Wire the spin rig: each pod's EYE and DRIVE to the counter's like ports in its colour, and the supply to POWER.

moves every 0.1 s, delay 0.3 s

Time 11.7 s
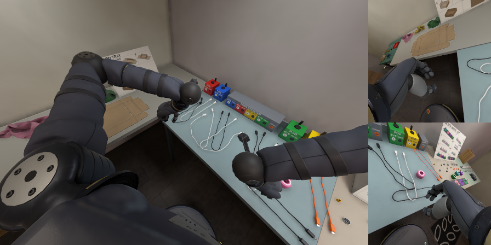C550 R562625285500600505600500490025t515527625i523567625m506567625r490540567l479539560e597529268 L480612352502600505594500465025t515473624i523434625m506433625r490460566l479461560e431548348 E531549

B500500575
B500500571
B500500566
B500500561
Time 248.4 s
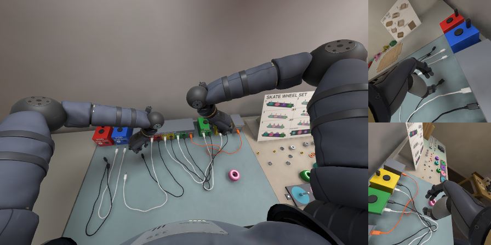C550 R535615337501600505599500489025t515527625i524567625m506567625r490541566l478540559e578535322 L441646333499600502595501531025t515473624i524433625m506433625r490460566l479461559e407560308 E493550

L451503496501507500500
L452507498501507500500
L454512499500506500500e473506473
L463519501500504501500e481517479
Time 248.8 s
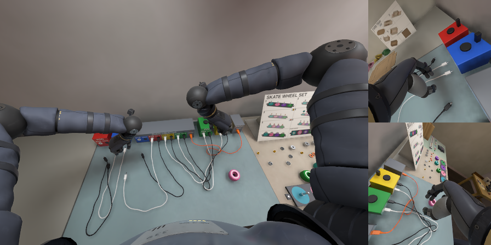C550 R535615337501600505599500489025t515527625i524567625m506567625r490541566l478540559e578535322 L417647331500600504598500520025t515473624i524433625m506433625r490460566l479461559e390556298 E493550

L475525503501503501500e490521487
L488523503e498516496
L497516503e502510501
L501508502e503507502
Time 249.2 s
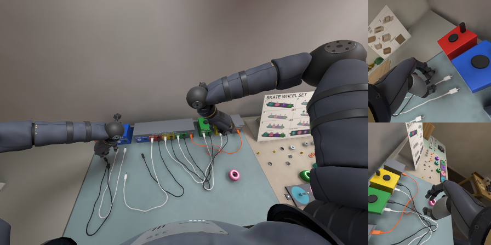C550 R535615337501600505599500489025t515527625i524567625m506567625r490541566l478540559e579535322 L399655331500600504599500512025t515473624i524433625m506433625r490460566l479461559e379559287 E493550

L501503500500500500500
L500501500
hold
hold
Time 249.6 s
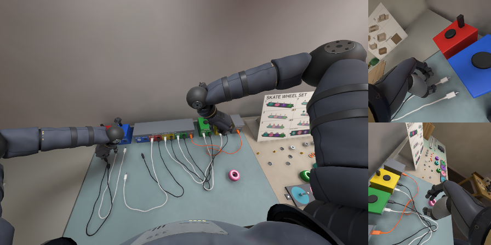C550 R535615337501600505599500489025t515527625i524567625m506567625r490541566l478540559e578535322 L397661332500600505599500511025t515473624i524433625m506433625r490460566l479461559e379565286 E493550

hold
L500504508502499500500
L500508515503497500500
L501511513503497501500
L501512508
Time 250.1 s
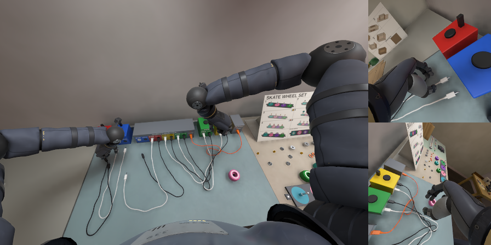C550 R535615337501600505599500489025t515527625i524567625m506567625r490541566l478540559e578535322 L397661332500600505599500511025t515473624i524433625m506433625r490460566l479461559e379565286 E493550

L500513503501500500500
L500511501
L500509499
L500505499
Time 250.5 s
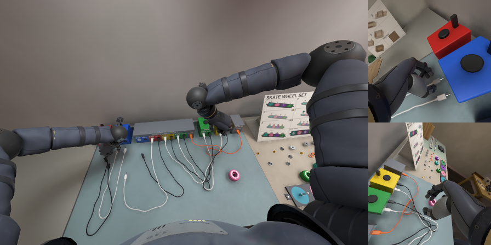C550 R535615337501600505599500489025t515527625i524567625m506567625r490541566l478540559e578535322 L397666337499600509599500515025t515473624i524433625m506433625r490460566l479461559e382569289 E493550

L500502500
hold
L500501500
hold
